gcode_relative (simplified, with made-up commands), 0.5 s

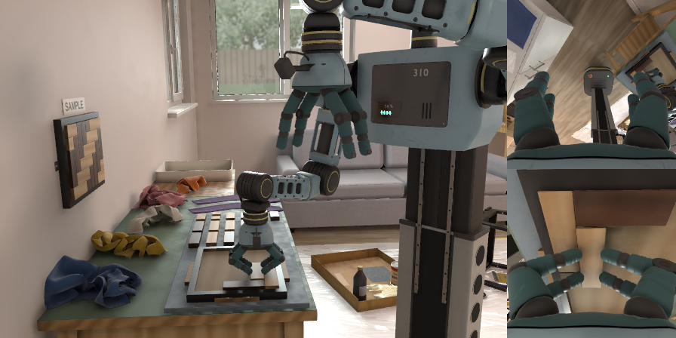R 417 -209 31, 0 0 -100, 77 -64 0, 20, tips 19 -18 108, 19 18 108, -19 18 108, -19 -18 108. L 560 109 396, 0 0 -100, 0 -100 0, 112, tips 19 66 131, 19 -66 131, -19 -66 131, -19 66 131. Camera 1074 537 491, -65 -74 -20, -75 66 -2

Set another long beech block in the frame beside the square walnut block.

T1 G91 G1 X0.0 Y0.0 Z0.0 A0.0 B0.0 C0.0 S27.9
T1 M100 (thumb) 0.0 -8.6 2.6
T1 M100 (index) 0.0 11.5 5.5
T1 M100 (middle) 0.0 10.5 3.6
T1 M100 (ring) 0.0 -11.1 4.2
